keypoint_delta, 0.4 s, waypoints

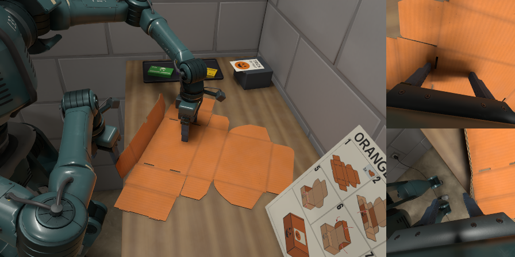R -213 605 575, 5 98 21, 96 1 -28, 58. L 14 645 748, -2 100 0, -27 0 -96, 91. Base. Camera 660, 3 65 76, 100 -4 0

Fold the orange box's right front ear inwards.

R564501496495500500504500498 L499513501493500498497500506 B500500500
